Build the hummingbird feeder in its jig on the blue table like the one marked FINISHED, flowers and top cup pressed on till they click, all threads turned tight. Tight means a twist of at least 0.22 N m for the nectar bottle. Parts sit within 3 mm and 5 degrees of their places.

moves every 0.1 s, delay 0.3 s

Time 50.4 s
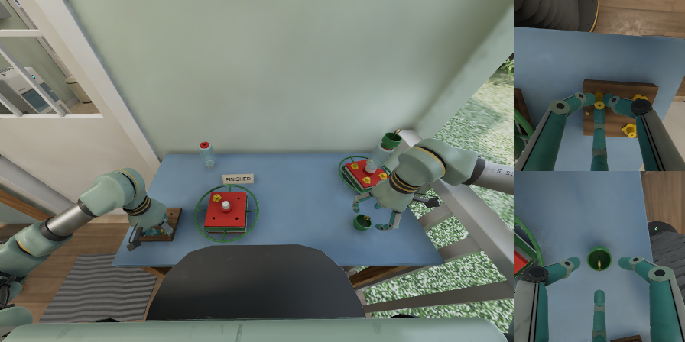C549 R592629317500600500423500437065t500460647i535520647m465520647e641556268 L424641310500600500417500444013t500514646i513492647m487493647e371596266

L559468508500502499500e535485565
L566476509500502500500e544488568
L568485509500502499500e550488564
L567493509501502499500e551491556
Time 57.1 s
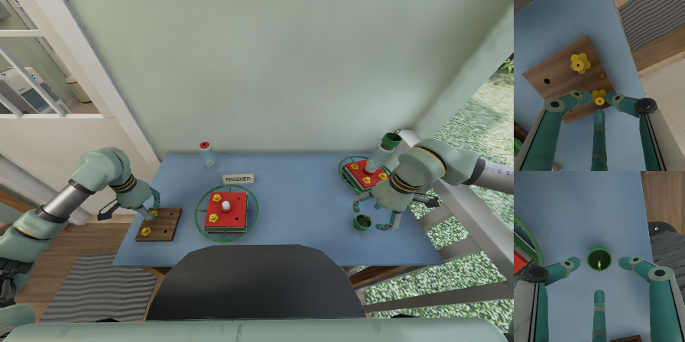C549 R592629317500600500423500437065t500460647i535520647m465520647e641556268 L408643326500600500400500494023t500519647i517490647m483490646e374600267

Lt500496500i496503500m504502500
L500499499t500500499i496503500m504503500
Li499500500m504503500
Lt500493497i495503497m505503497
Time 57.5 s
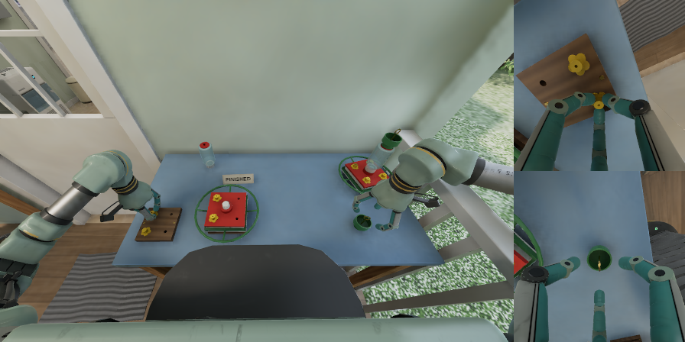C549 R592629317500600500423500437065t500460647i535520647m465520647e641556268 L408644326500600500400500494012t500513648i513493647m487493647e374601267

Lt500488495i490505494m509505494
L500494499
L500484499t500490496
L510472498t500489495i489507494m510506494
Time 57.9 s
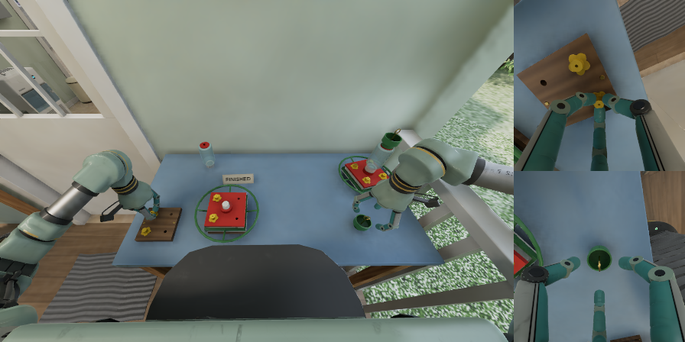C549 R592629317500600500423500437065t500460647i535520647m465520647e641556268 L408644326500600500400500494010t500512647i512493647m489494647e374601267

L526463496i488508493m512506493
L544461494499501499500e503476532
L556464492m512507493e510478540
L563469491t500489495i487509492e517481545
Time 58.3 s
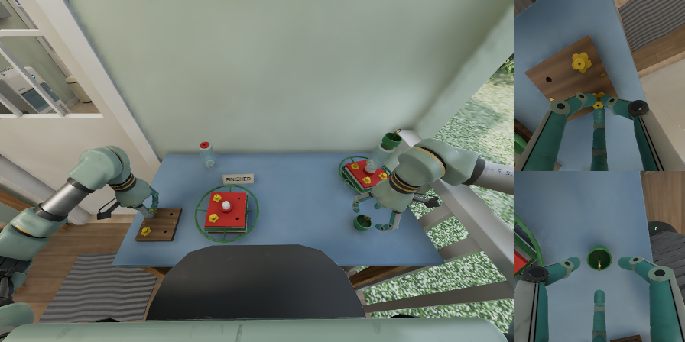C549 R592629317500600500423500437065t500460647i535520647m465520647e641556268 L411637326500600500400500494009t500511647i512493646m489493646e372595269

L566473490m513508492e523482549
L567475490500501499500e527479551
L568478490499501499500e532477553
L569480490499501499500e539478553
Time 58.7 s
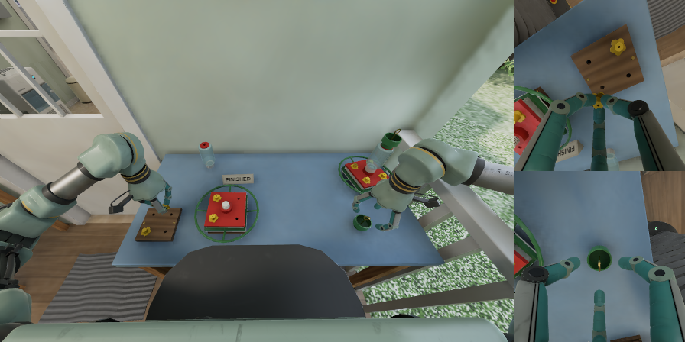C549 R592629317500600500423500437065t500460647i535520647m465520647e641556268 L430627324501600499400501494009t500511647i512493646m489493646e376588283

L569484490499501499500e547481552
L570487490e553488549
L570492489e558493545
L569500490500501499500e560502538
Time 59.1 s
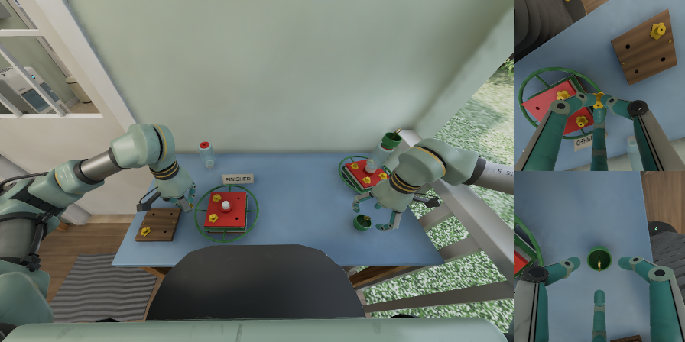C549 R592629317500600500423500437065t500460647i535520647m465520647e641556268 L453620321501600499400501495009t500511647i512493646m489493646e388581300

L565510490e560509530
L553519492499501499500e550520518
L535524494e534526506
L517521496
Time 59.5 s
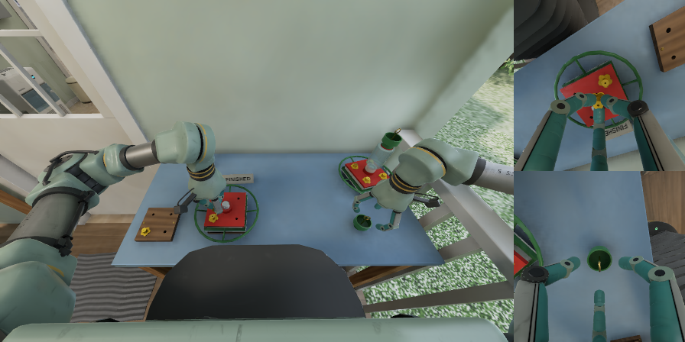C549 R592629317500600500423500437065t500460647i535520647m465520647e641556268 L475620318501600498400501497009t500511647i512493646m489493646e407579314

hold
L500505498
hold
hold
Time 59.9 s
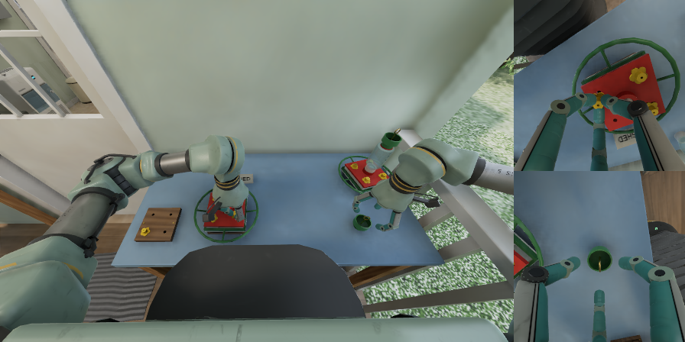C549 R592629317500600500423500437065t500460647i535520647m465520647e641556268 L484627316502600497400502497009t500511647i512493646m489493646e416586315

hold
L499500499499501501500
L499502500498501503500
L499506500
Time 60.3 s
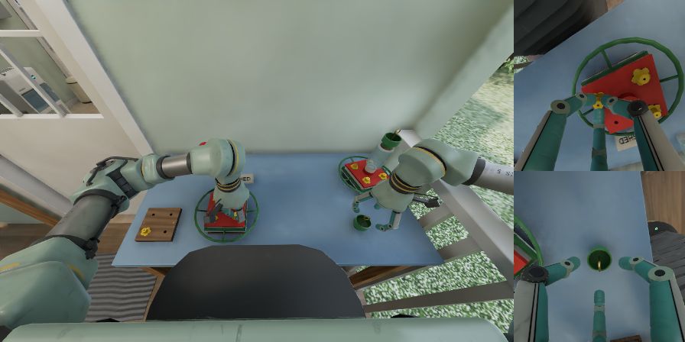C549 R592629317500600500423500437065t500460647i535520647m465520647e641556268 L485627316502600497400502497009t500511647i512493646m489493646e416587315

L499509499
L499511498499500501500
L498513498
L498517499i486509492m512507493
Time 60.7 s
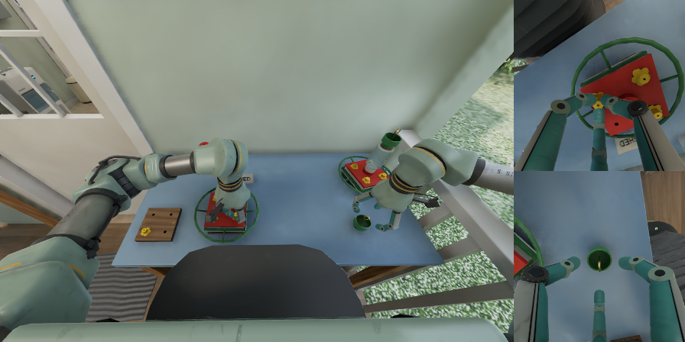C549 R592629317500600500423500437065t500460647i535520647m465520647e641556268 L485629316499600496400499498009t500511647i512493646m489494646e417587316

L497520499t500488494i486508493
L497520499
hold
L495514499
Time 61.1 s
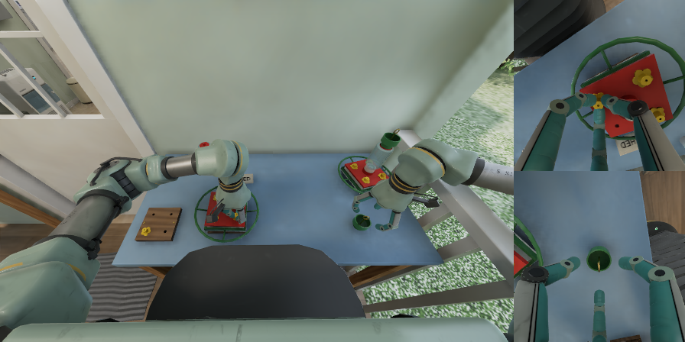C549 R592629317500600500423500437065t500460647i535520647m465520647e640556269 L485630317500600495400500498008t500511647i512494645m490494644e417588316

L495508499
L496504498e502502500
L497502498e502502500
L497502498e502502500
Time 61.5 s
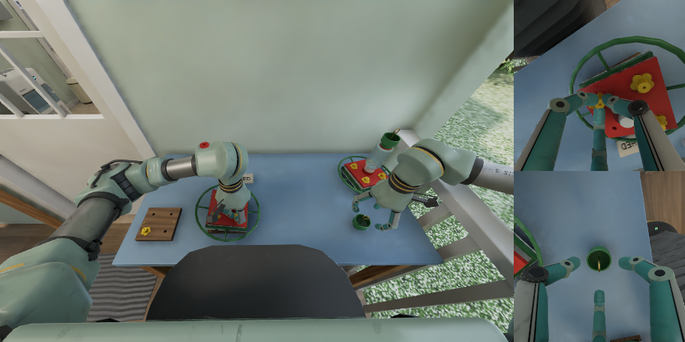C549 R592629317500600500423500437065t500460647i535520647m465520647e640556269 L485630317500600495400500498008t500513648i512497644m491494642e417589316

Le502502500
L498502498
hold
hold
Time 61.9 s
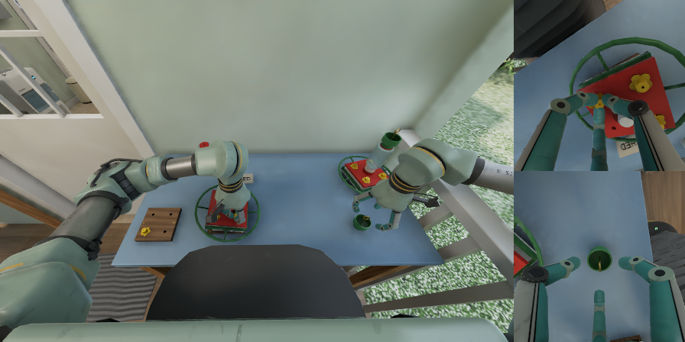C549 R592629317500600500423500437065t500460647i535520647m465520647e640556268 L485630317499600495400499498008t500513648i512496645m491494643e417588315

hold
hold
L499500499500500501500
L499499500500500503500
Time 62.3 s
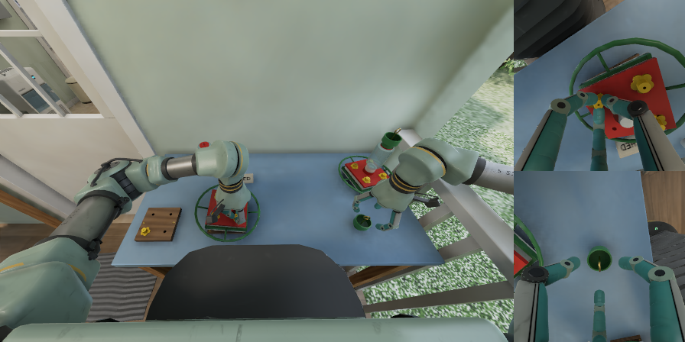C549 R592629317500600500423500437065t500460647i535520647m465520647e641556268 L485630316499600495400499498008t500512647i513496646m490494644e417588315

L499499500500500505500
L499498500500500507500t500489494i485506492m512508494
L499498499500500509500
L500498499499500510500
L499498499499500510500
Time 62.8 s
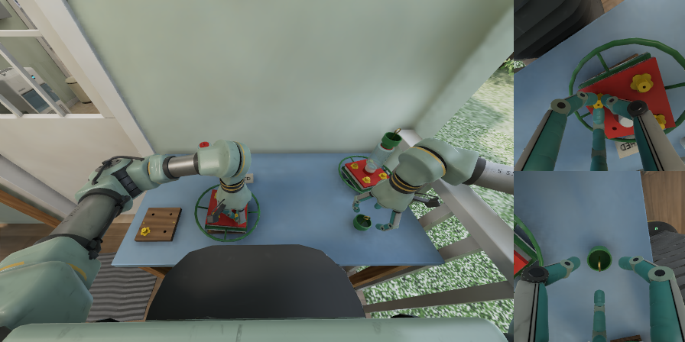C549 R592629317500600500423500437065t500460647i535520647m465520647e641556268 L485630316496600495400496498009t500511647i513495646m490493645e419585317

L499497499499500510500
L499497499499500509500t500490495i484507491m513508493
L499497499500500508500
L498498499500500507500
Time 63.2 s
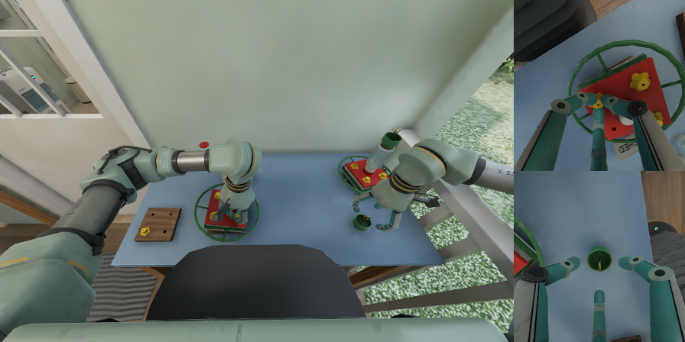C549 R592629317500600500423500437065t500460647i535520647m465520647e640556268 L485630316485599494401485498009t500511647i512495646m490493645e424579321

L498498499500500505500
hold
hold
Lt500491496m514509492
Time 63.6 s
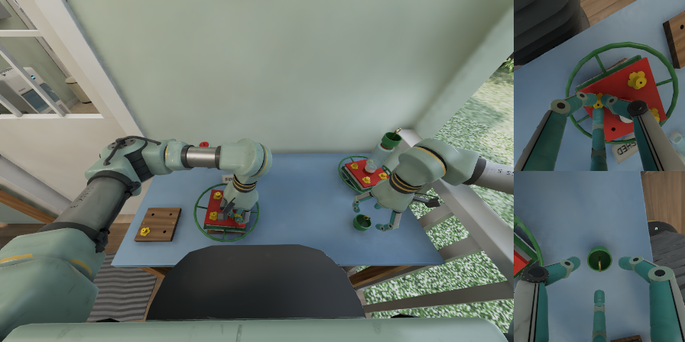C549 R592629317500600500423500437065t500460647i535520647m465520647e640556268 L485629316476597493403476498009t500511647i512494646m490492645e429575323

L498499499i484508490
hold
L499499499500500501500
L500499499500500503500
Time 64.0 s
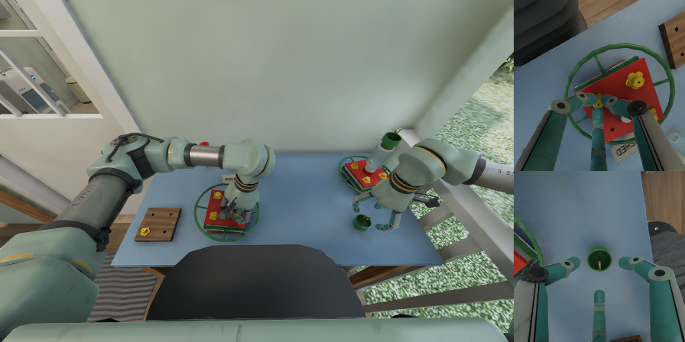C549 R592629317500600500423500437065t500460647i535520647m465520647e640556268 L485629316475597493403475498009t500511647i512495646m490492645e429574323

L502499499501500506500
L503500499501500508500
L504500498501501509500
L503500498500500509500i484506491m515509491
